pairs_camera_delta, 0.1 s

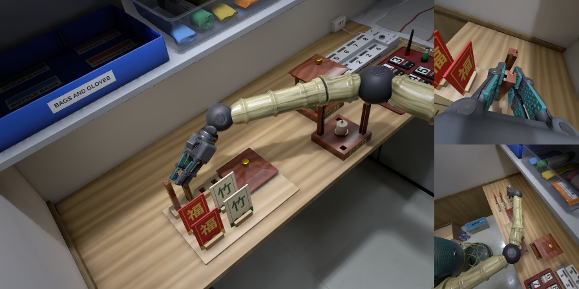R -116 108 1128, -54 83 15, -60 -50 62, 17. Camera 1901, -17 -69 -71

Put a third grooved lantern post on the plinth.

position x=-3 y=-18 z=-18 rotation rx=+0.1 ry=+0.0 rz=+0.1 grip=-17
